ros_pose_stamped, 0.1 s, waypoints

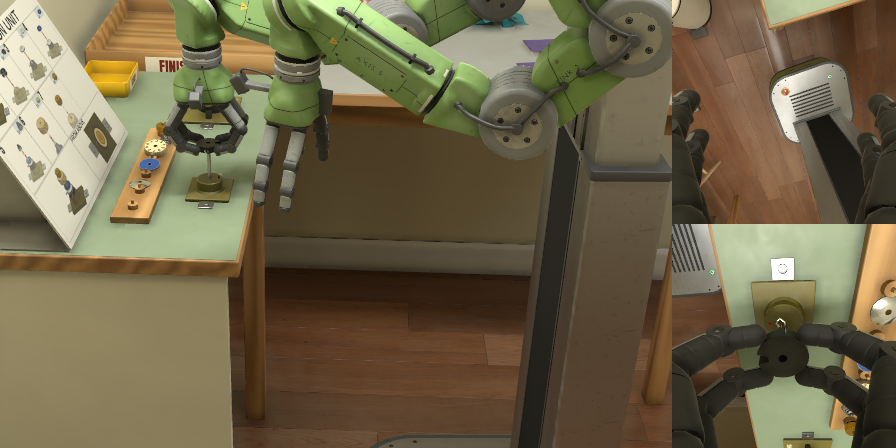R 480 -117 73, -2 -4 -100, 100 -6 -1, 21, tips 18 -20 130, 18 17 131, -18 16 130, -18 -16 131. L 344 118 147, 4 -8 -100, -34 -94 6, 126, tips 18 74 147, 18 -74 147, -18 -74 147, -18 74 147. Base. Camera 329 1454 795, -3 -88 -48, -100 2 2
right_pose: {position: {x: 0.4804, y: -0.1170, z: 0.0731}, orientation: {x: 0.726, y: 0.687, z: -0.021, w: 0.010}}
right_gripper: {position: 0.0210}
right_thumb: {thumb_x: 0.0184, thumb_y: -0.0198, thumb_z: 0.1302}
right_index: {index_x: 0.0184, index_y: 0.0172, index_z: 0.1306}
right_middle: {middle_x: -0.0184, middle_y: 0.0159, middle_z: 0.1300}
right_ring: {ring_x: -0.0184, ring_y: -0.0165, ring_z: 0.1305}
left_pose: {position: {x: 0.3438, y: 0.1184, z: 0.1470}, orientation: {x: 0.984, y: -0.173, z: 0.025, w: 0.037}}
left_gripper: {position: 0.1261}
left_thumb: {thumb_x: 0.0184, thumb_y: 0.0740, thumb_z: 0.1466}
left_index: {index_x: 0.0184, index_y: -0.0741, index_z: 0.1465}
left_middle: {middle_x: -0.0184, middle_y: -0.0741, middle_z: 0.1465}
left_ring: {ring_x: -0.0184, ring_y: 0.0741, ring_z: 0.1465}
base: {forward: 0.0000, left: 0.0000, turn_left: 0.000}

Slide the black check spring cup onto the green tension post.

right_pose: {position: {x: 0.4802, y: -0.1169, z: 0.0733}, orientation: {x: 0.726, y: 0.687, z: -0.021, w: 0.010}}
right_gripper: {position: 0.0066}
right_thumb: {thumb_x: 0.0184, thumb_y: -0.0182, thumb_z: 0.1292}
right_index: {index_x: 0.0184, index_y: 0.0141, index_z: 0.1294}
right_middle: {middle_x: -0.0184, middle_y: 0.0137, middle_z: 0.1296}
right_ring: {ring_x: -0.0184, ring_y: -0.0131, ring_z: 0.1288}
left_pose: {position: {x: 0.3432, y: 0.1178, z: 0.1474}, orientation: {x: 0.984, y: -0.173, z: 0.025, w: 0.036}}
base: {forward: 0.0002, left: -0.0003, turn_left: 0.000}
